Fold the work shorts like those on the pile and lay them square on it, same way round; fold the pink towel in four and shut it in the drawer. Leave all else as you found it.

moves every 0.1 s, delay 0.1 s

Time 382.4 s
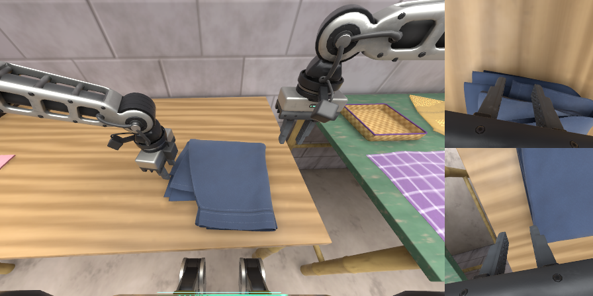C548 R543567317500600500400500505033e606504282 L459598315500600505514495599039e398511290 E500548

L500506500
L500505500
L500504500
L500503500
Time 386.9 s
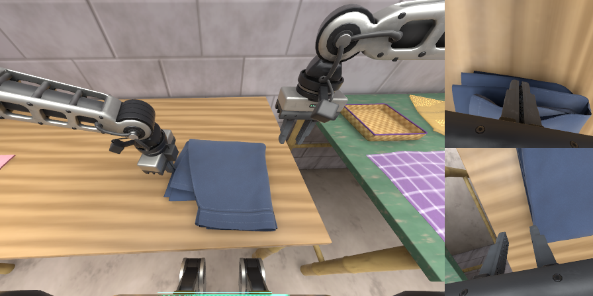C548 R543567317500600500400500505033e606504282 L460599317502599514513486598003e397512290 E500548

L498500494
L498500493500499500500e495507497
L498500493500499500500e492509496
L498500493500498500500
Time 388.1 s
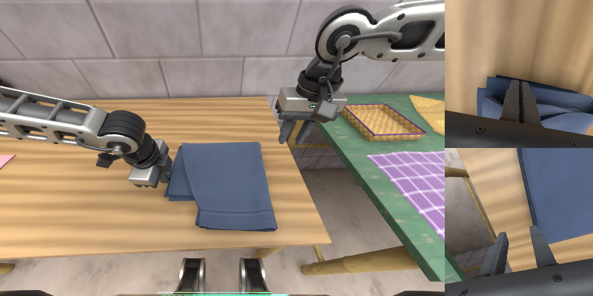C548 R543567317500600500400500505033e606504282 L458599308502599514508486599003e392515286 E500548

hold
L500500499500500500510
L500500499500500500505
L499500499500500500505
hold
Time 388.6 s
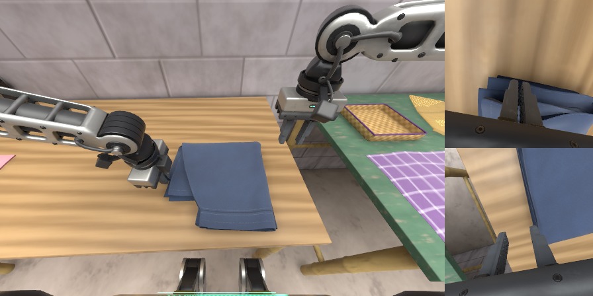C548 R543567317500600500400500505033e606504282 L458599308502599513508486599006e392515286 E500548

hold
L500499500
L500499500500500500506
L500500499
L499500497
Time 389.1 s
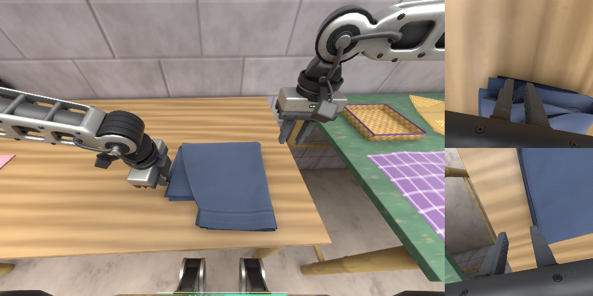C548 R543567317500600500400500505033e606504282 L457599308502599514508486599017e392515285 E500548

L499500495
L499500492
L499500489
L498500488
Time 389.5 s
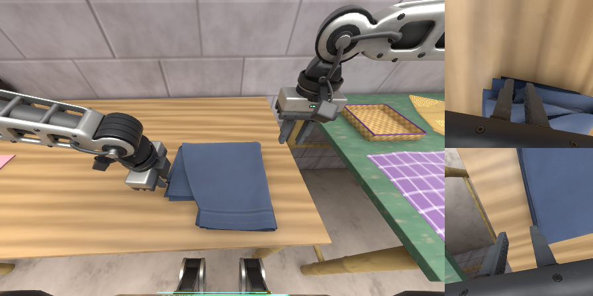C548 R543567317500600500400500505033e606504282 L457599305502599514508486599017e391515285 E500548

L498500489
L497496491500500500503
L495490493
L492484496500500500503
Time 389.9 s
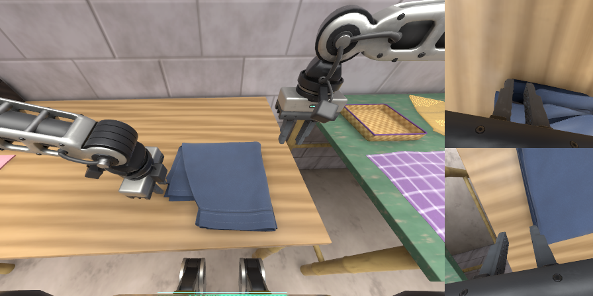C548 R543567317500600500400500505033e606504282 L456598301502599514508486599019e389516283 E500548

L490478498
L488475499499499501500e489489481
L487475501497498501500e491489482
L487476502496498501505
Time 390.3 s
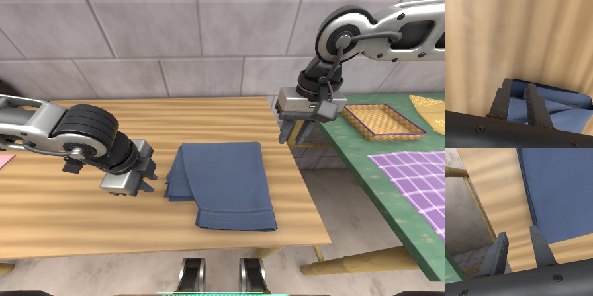C548 R543567317500600500400500505033e606504282 L452589300502599513507486599022e384513276 E500548

L486476504495499500500
L484475506495499500503
L483474508495498501500
L482473510495498501503
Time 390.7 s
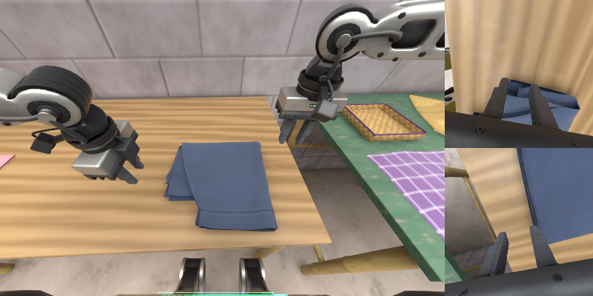C548 R543567317500600500400500505033e606504282 L446579301501600507505493600030e380510268 E500548

L481472512495498501500
L485478510
L493489505498499501500
hold
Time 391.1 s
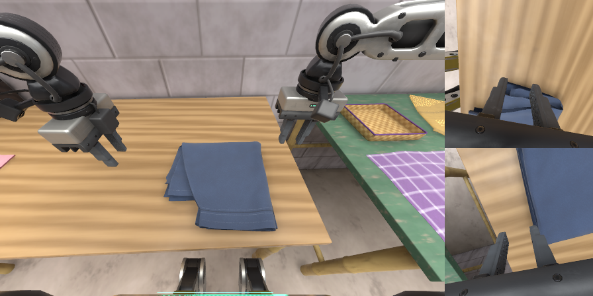C548 R543567317500600500400500505033e606504282 L439568306500600501503499600033e379509265 E500548

L500500501500500500500
hold
hold
B496500500
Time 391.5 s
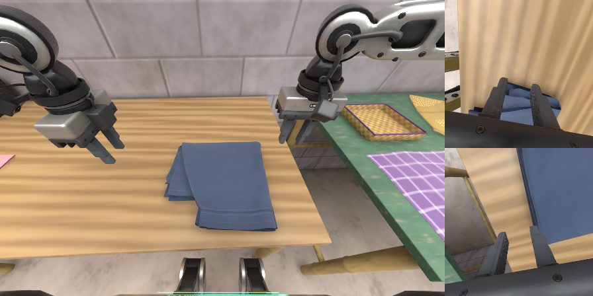C548 R543567317500600500400500505033e606504282 L438567306500600500502500600033e379509265 E500548

B484500500
B470500500
L500499497 B462500500
B467500500
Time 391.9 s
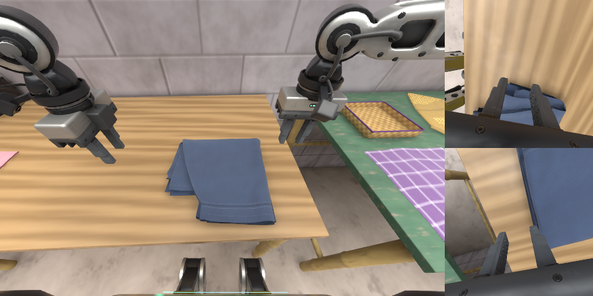C548 R543567317500600500400500505033e606504281 L438567306500600500502500600033e379509264 E500548

B482500500
B496500502
B501500508
B500500515
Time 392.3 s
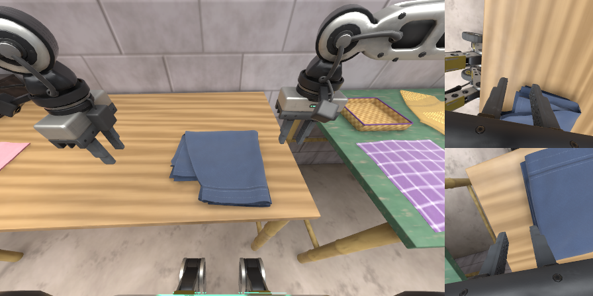C548 R543567317500600500400500505033e606504282 L438567306500600500502500600033e379509265 E500548

B497500522
R499500500 B495500528
B494500535
B493500541
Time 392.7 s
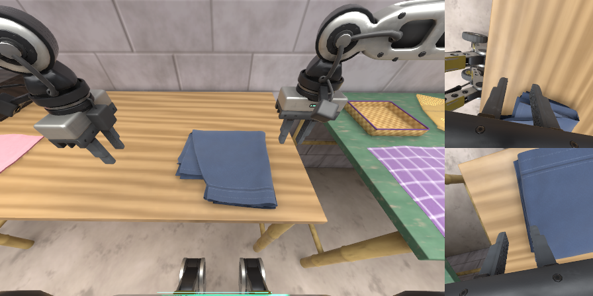C548 R543567317500600500400500505033e606504282 L438567306500600500502500600033e379509265 E500548

L499500499 B492500547
B491499552
B491499558
B490499563
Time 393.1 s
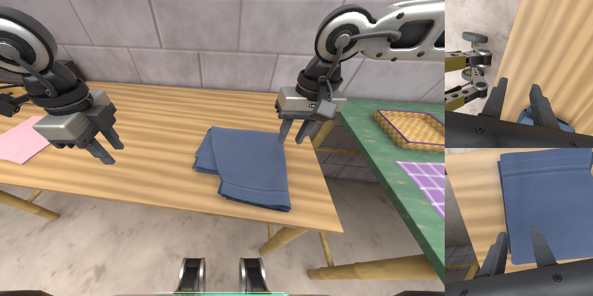C548 R543567317500600500400500505033e606504282 L438567306500600500502500600033e379509264 E500548

B489500567
R499500500 B489500571
B488499575
B487499578
